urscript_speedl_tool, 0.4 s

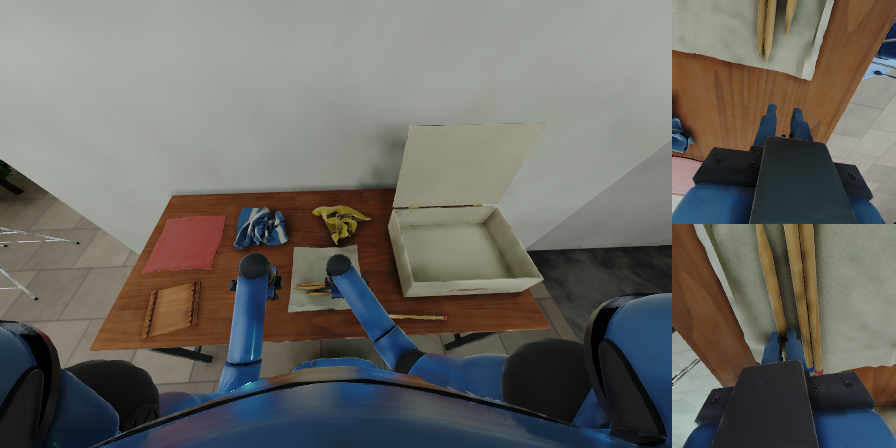R 8 837 297, 0 100 0, -2 0 100, 11. L -213 759 270, 0 100 5, 5 5 -100, 23. Base. Camera 858, 0 80 60, 100 0 0

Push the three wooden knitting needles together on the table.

speedl(in_tool([0.046, 0.004, -0.019, 0.00, 0.00, -0.02]), a=5) # right
rq_move(232) # right
speedl(in_tool([0.000, 0.000, 0.000, 0.00, 0.00, 0.00]), a=5) # left
rq_move(193) # left
set_base([0.000, 0.000, 0.000])
